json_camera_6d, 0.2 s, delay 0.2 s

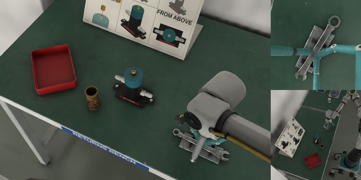R 192 170 919, 0 56 83, 50 -72 48, 6, tips 0 -16 166, 5 4 164, -4 4 165. Base. Camera 845, 0 -56 -83
{"arm": {"position": [0.192, 0.170, 0.919], "rotation": [-0.866, -0.412, 0.284, 0.501, -0.717, 0.485], "gripper": 0.006, "thumb": [0.000, -0.016, 0.166], "index": [0.005, 0.004, 0.164], "middle": [-0.004, 0.004, 0.165]}, "base": [0.000, 0.000, 0.000]}

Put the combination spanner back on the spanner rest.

{"arm": {"position": [0.191, 0.170, 0.919], "rotation": [-0.866, -0.412, 0.284, 0.501, -0.718, 0.484], "gripper": 0.000, "thumb": [0.000, -0.014, 0.165], "index": [0.002, 0.002, 0.164], "middle": [-0.001, 0.002, 0.164]}, "base": [0.000, 0.000, 0.000]}
